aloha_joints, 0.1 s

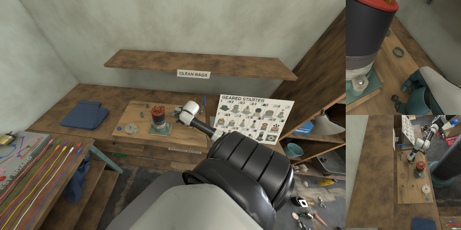R joints -11 41 104 23 -56 35, 412 -440 66, 2 6 -100, 94 -33 0, 13, tips 15 27 125, 15 67 126, 6 43 74, -10 41 65, -22 39 59. Torso joints 426. Base. Head -43 49. Camera 49 -58 725, 48 -44 -76, -68 -74 0
[-0.186, 0.718, 1.816, 0.405, -0.982, 0.606, 0.14, 0.015, 0.027, 0.125, 0.015, 0.067, 0.126, 0.006, 0.043, 0.074, -0.010, 0.041, 0.065, -0.022, 0.039, 0.059, 0.426, 0.000, 0.000, 0.000, -0.745, 0.861]

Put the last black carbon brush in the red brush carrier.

[-0.172, 0.662, 1.758, 0.378, -0.943, 0.573, 0.14, 0.015, 0.026, 0.125, 0.015, 0.067, 0.126, 0.006, 0.044, 0.074, -0.010, 0.040, 0.065, -0.021, 0.039, 0.059, 0.426, 0.000, 0.000, 0.000, -0.745, 0.861]
